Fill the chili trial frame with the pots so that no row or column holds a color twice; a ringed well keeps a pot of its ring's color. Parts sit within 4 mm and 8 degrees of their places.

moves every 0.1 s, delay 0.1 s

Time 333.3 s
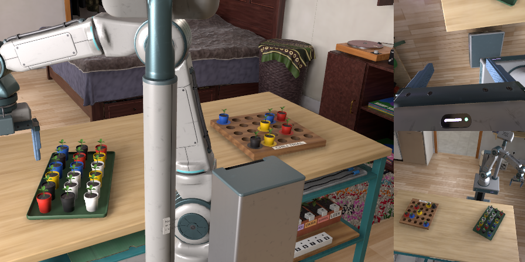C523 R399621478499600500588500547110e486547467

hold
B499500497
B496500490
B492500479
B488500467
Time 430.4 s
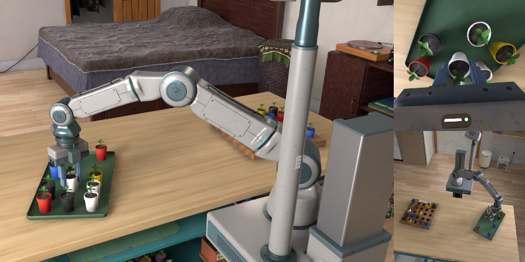C523 R409673558499600500572500569040e493592543

R515450508499502499500
R530458515499504499500
R542473523500505500500
R549487526500506500500
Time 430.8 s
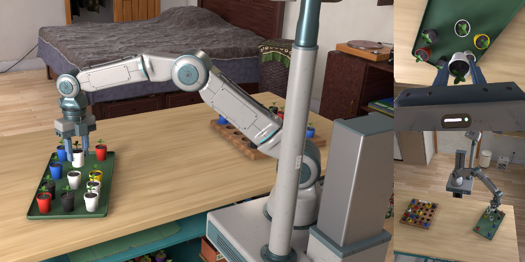C523 R419656564499600500575501566040e503578545

R552497527500507499500
R553499528500508499500
R553500528500507500500
R552501527500507500500
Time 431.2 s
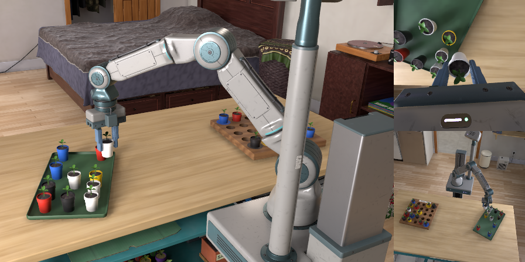C523 R438656575500600500581500558040e514568547

R552501527500507500500
R552501528500507499500
R553501528500507499500
R552501527500507499500
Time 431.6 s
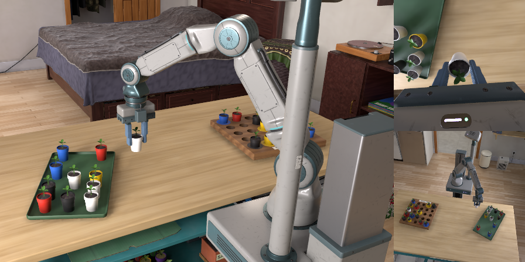C523 R462656589500600500587500549040e531558549

R552501527500507500500
R552501528500507500500
R552501528500507500500
R552501528500507499500
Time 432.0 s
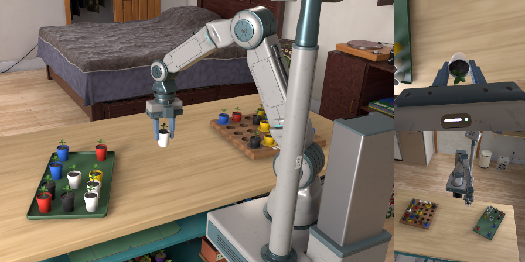C523 R483657601499600500592501540040e541554551

R552501527500507499500
R552501527500508500500
R552501528500508500500
R552501528500507500500
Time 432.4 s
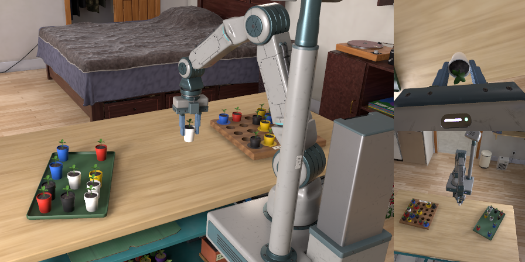C523 R502657611499600499595501531040e547552552

R552501527500507499500
R552500528501507499500
R552501528501507500500
R552501528500507500500
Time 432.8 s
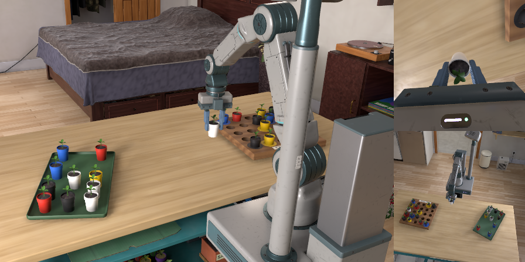C523 R526658625500600500598500520040e554552556

R552501528500507500500
R552501528500507500500
R552502527500507500500
R552502527500507500500
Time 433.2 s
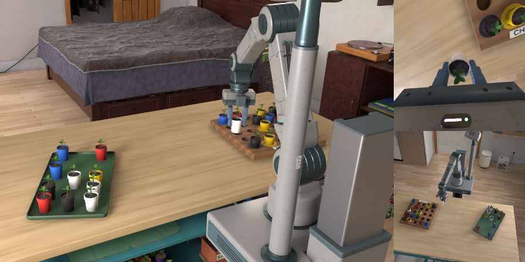C523 R545658635500600499599501512040e557553561

R552501528500507499500
R552501529500507499500e507510522
R552501528500507500500e508512524
R552501528501508500500
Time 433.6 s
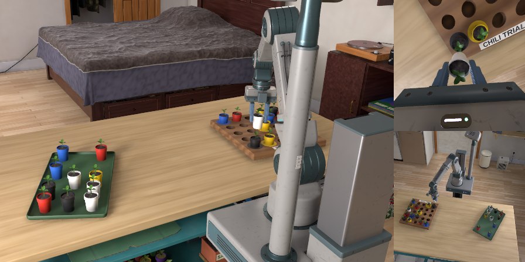C523 R568659649500600499600500500040e561558572

R552501528501508500500
R552502528501507500500
R552503528500507500500
R552506527500507500500
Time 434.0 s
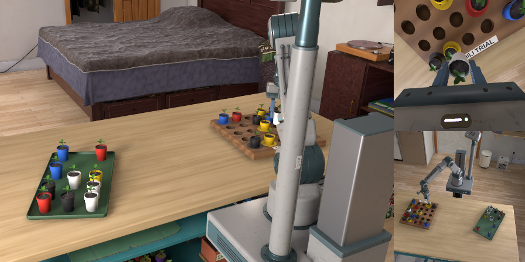C523 R590660661500600499599500490040e568564584

R548517525500506500500
R541528522501505500500
R526534514501504499500
R512533507
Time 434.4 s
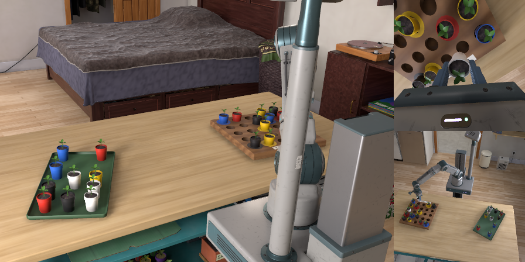C523 R606670670500600499598500482040e575575596

R502521501
R500508500
hold
hold
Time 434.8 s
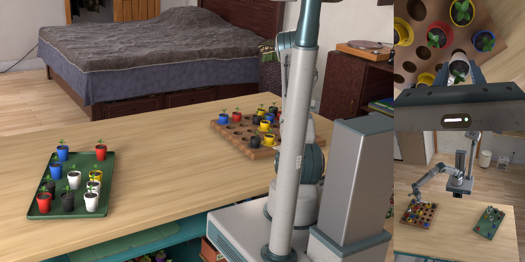C523 R607675670500600500598500482040e576577598

hold
hold
hold
R500500499
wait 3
R500509500
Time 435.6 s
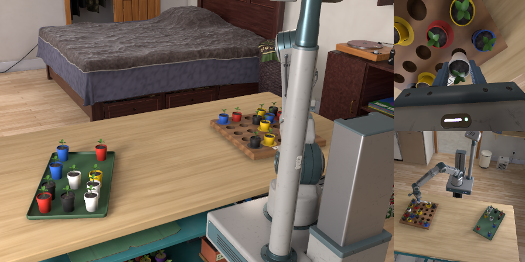C523 R607675670500600500598500482040e576577598

R499518500
R499523500
R500521500500500501512
R500513500
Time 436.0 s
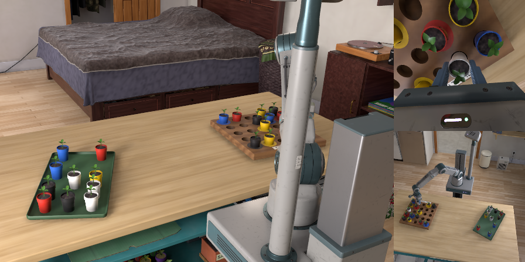C523 R607683670500600500598500482048e576580601

R500505500
hold
hold
hold
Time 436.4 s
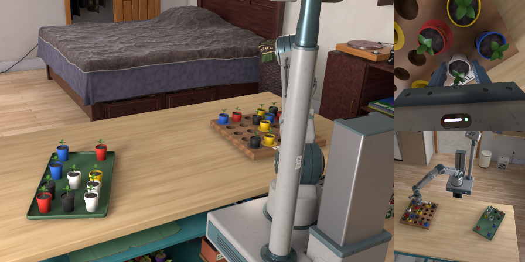C523 R607684670499600500598501482052e577581601

R500483500
R500465500
R496451498
R488450494500499499500
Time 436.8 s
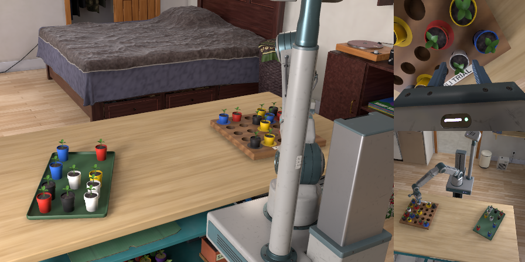C523 R606673670499600500598501482052e576576597

R474459488501496499500
R460473481501494500500
R452487476501493500500
R450495475501492500500
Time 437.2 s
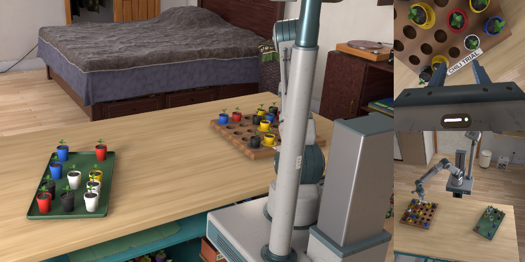C523 R592660663500600502599500489052e569565585

R449499474502492500500
R449500475502492500500
R448501475501492500500
R449501475501492500500
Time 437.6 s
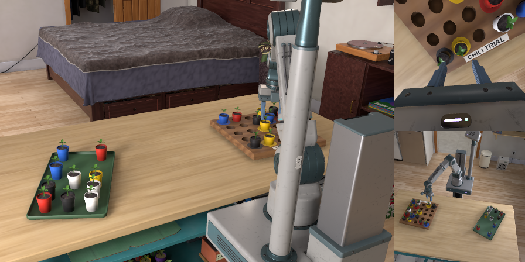C523 R571660652500600504600500501052e563558573

R449501475501492500500
R449501475502492500500
R449501475502492500500
R449501475501492500500
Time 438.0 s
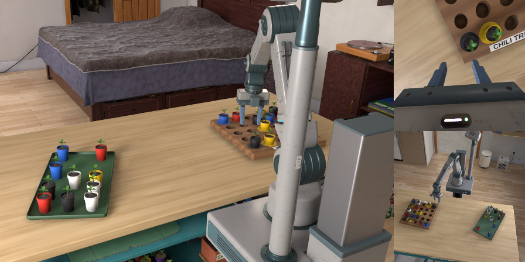C523 R550661641499600507599500512052e559554563

R449501475501492501500
R449501475501493501500
R449500475502493500500
R449501475502492500500
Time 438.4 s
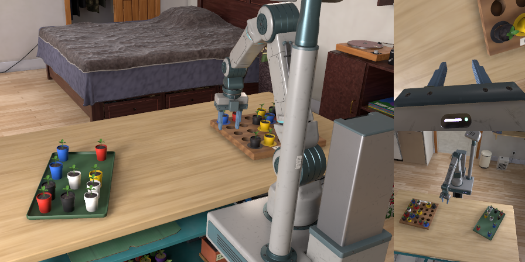C523 R529661630498600509597500522052e555552557

R449502475502492501500
R449501475501492501500
R449500475501492501500
R449501475502492501500e483502491
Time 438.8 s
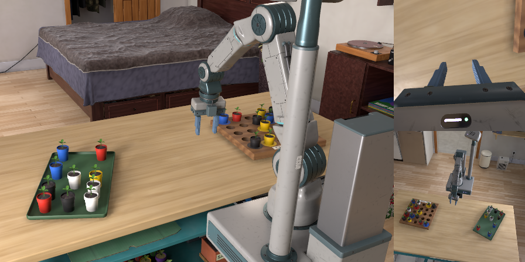C523 R508662619496599511594500534052e550552553

R449501475502492501500
R449501475501492501500
R449501475501492501500
R449501475502492501500
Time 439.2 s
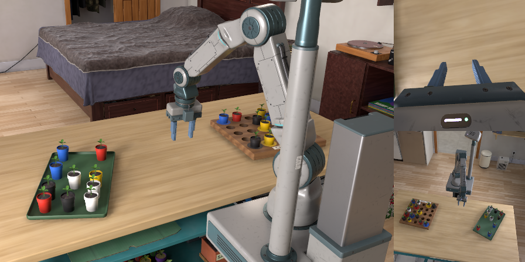C523 R490662609494599512590500543052e544553550

R448501475502492501500
R448501475501493501500
R449501476501493501500
R449501475502492501500
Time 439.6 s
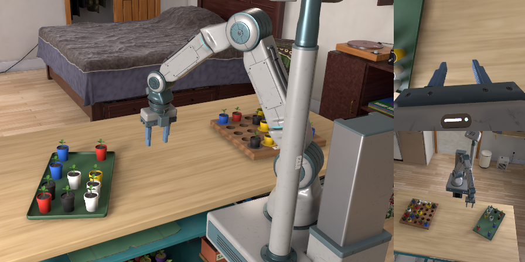C523 R466662597491599514585500553052e533557548

R449501475502492501500
R448501475501492502500
R448501475501492502500
R449501475501492502500
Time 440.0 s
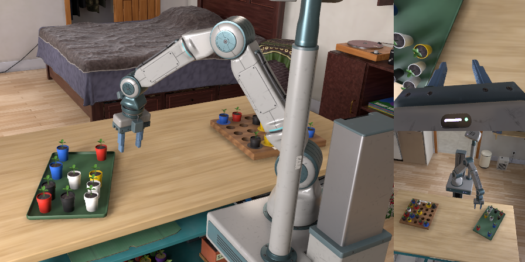C523 R445663586488598515578500563052e522562546

R448501475502492502500
R448501475502492502500
R449501475501492501500
R449501475501492501500
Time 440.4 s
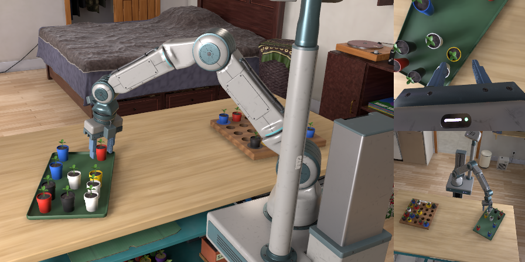C523 R426663576485598515571500570052e514568544

R448501476501492502500
R448502475501492502500
R449505476501493502500
R451510476501493502500
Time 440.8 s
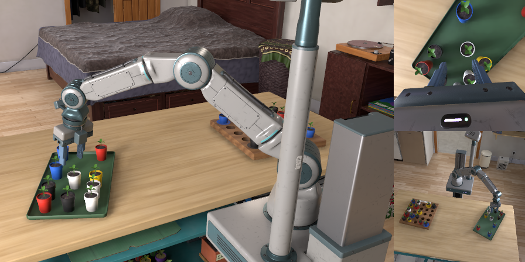C523 R403664564481597515562500578052e498584540

R462517481501494502500
R475521488501496502500
R488515495
hold
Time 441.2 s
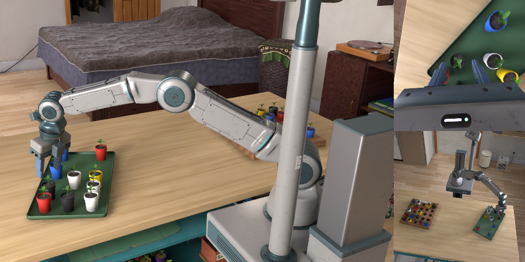C523 R391671558479597515557500582052e489597538

hold
hold
hold
hold
R501500502
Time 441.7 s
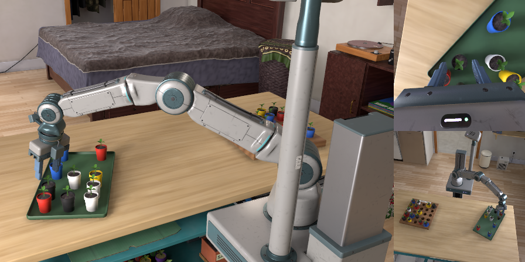C523 R391671558478597515557500582052e490597538

hold
hold
hold
R500519498
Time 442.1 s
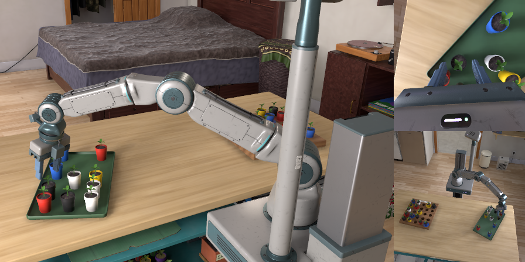C523 R391671558478597515557500582052e490597538

R500536497
R500539497
R500526499
R500513500500500500500
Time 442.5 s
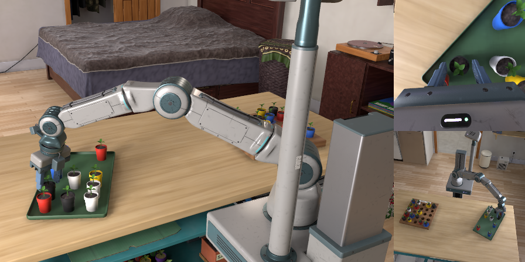C523 R391684557479597515557500582052e487601538

R500505500
hold
R501499499500500500460
R500499500500500500460
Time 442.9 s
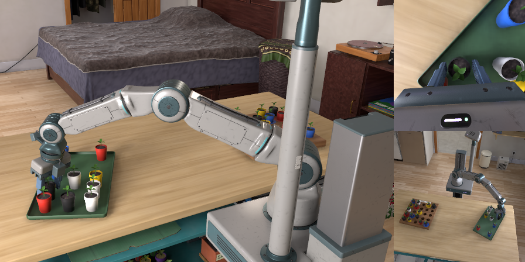C523 R391686557479597515557500582052e487602538

R500500500500500500460
R500500500500500500490
R501499500500500500490
R500500500500500500490
hold
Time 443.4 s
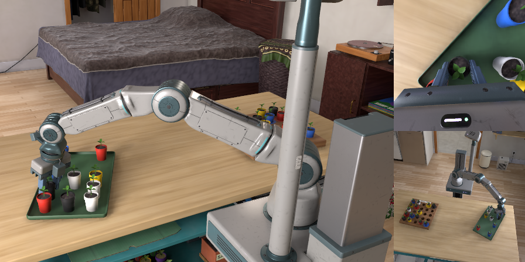C523 R391686557479597515557500582040e487602538

hold
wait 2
R500482500
R501463500
R503447502
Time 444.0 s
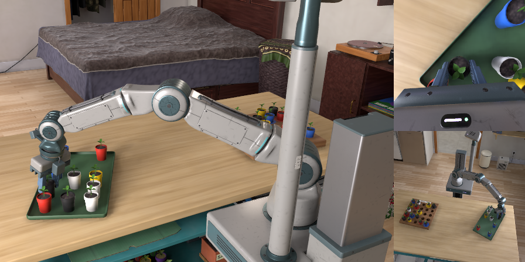C523 R391682557479597515557500582040e487602538

R508447505500501500500
R520454514500503500500
R534466523500506500500
R544479530500508500500
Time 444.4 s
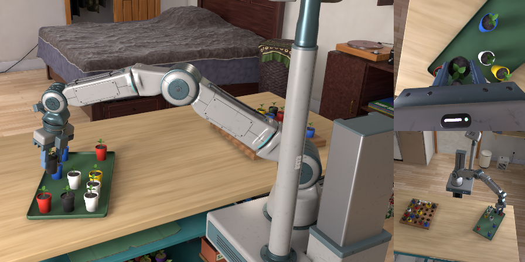C523 R399661563479596516561500580040e496586540

R547490531500509499500
R549497532500509499500
R550498533500509499500
R550498533500509500500
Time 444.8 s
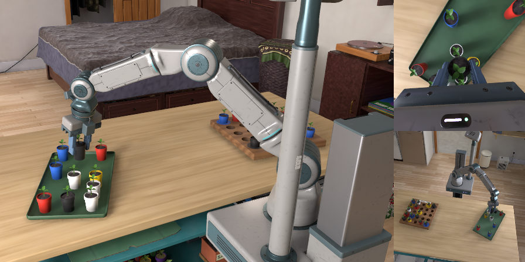C523 R418658577481597518570500571040e509572543

R549498532500509500500
R549499532500509499500
R549499532500509499500
R548499533500509500500
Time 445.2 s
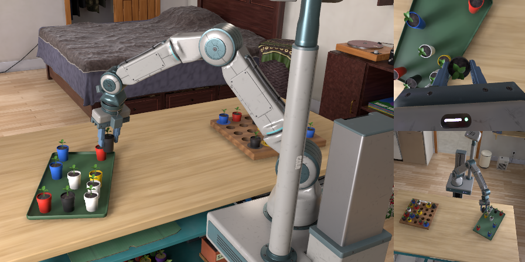C523 R436658589484597520578500563040e518565545

R549498533500509500500
R549498532500509499500
R549499532500508499500
R549499533500509500500
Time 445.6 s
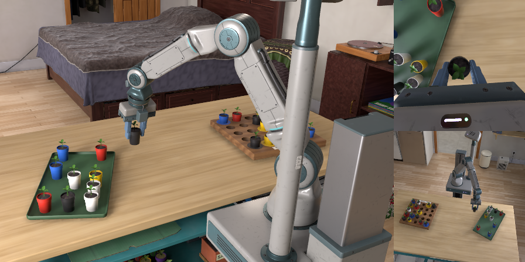C523 R458657605487597522586500551040e530558549

R549499533500509500500
R549499532500509500500
R549499532500509500500
R548499532500509500500
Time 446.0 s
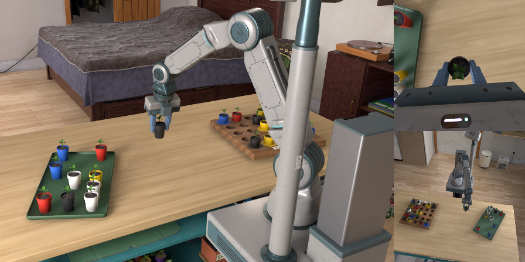C523 R478657619489597524592501540040e538555552

R548498533500509500500
R549499532500509499500
R549499532500509499500
R549498532500509500500
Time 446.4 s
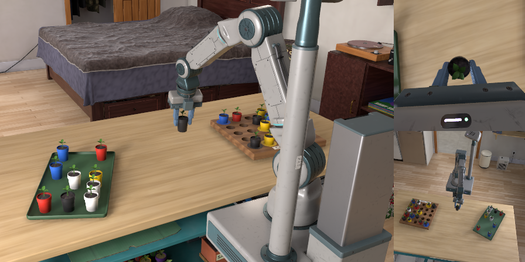C523 R497656633493597525596500528040e544554556

R549498533500509500500
R549499533500508500500
R548499533500509500500
R548499533500509500500
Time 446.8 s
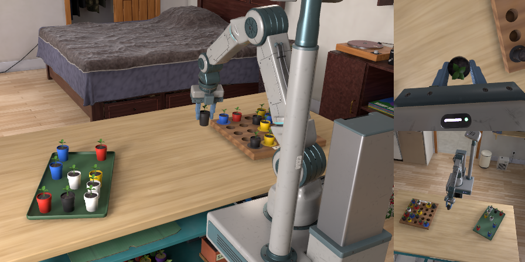C523 R517656647496597525599500516040e549555561

R548499532501509500500
R549499532501509499500
R549499532500509500500e506508519
R549499533500509500500
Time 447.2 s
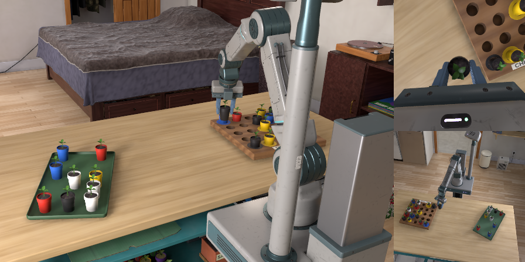C523 R537655661499597526600500503040e552558569

R549499533500509500500
R549498533500509500500
R549499532501508500500
R548499532501509500500
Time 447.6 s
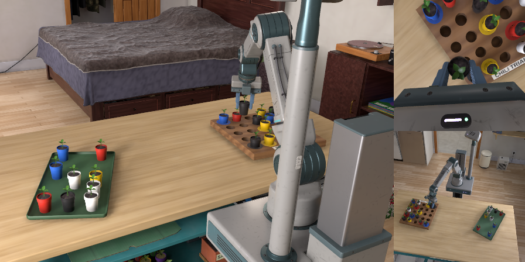C523 R557655675502597525600500490040e556563579

R548499532500509500500
R549499533500509500500
R549500533500509500500
R549504532501509500500
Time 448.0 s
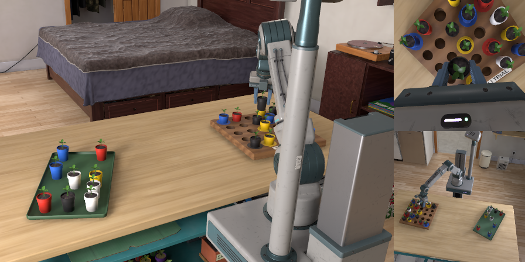C523 R577655689505597525597500478040e562571591

R546511530501508500500
R538526525501507499500
R528538518500505499500
R514542510
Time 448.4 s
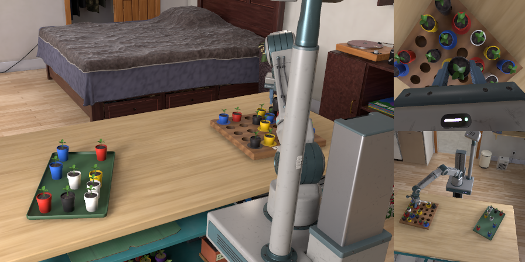C523 R592664699508597524595500468040e569583603

R505536503501501500500
R500521500
R499507499
hold
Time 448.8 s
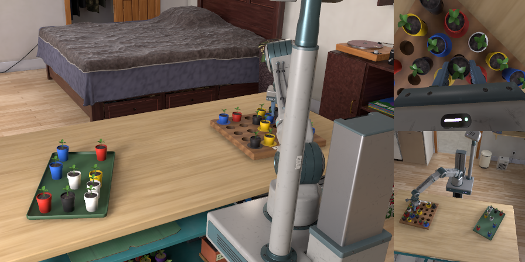C523 R594674700509597525594500467040e570587605

hold
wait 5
R499510499
R498520500
R499526500499500500500
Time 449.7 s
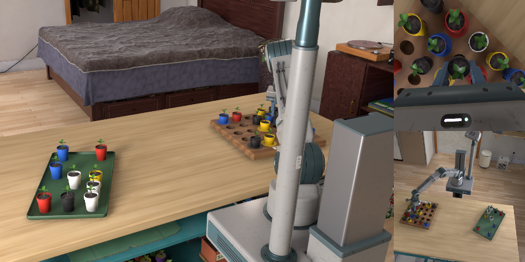C523 R594675700509596525594500467040e569587606

R500524500499500500512
R500515499
hold
hold
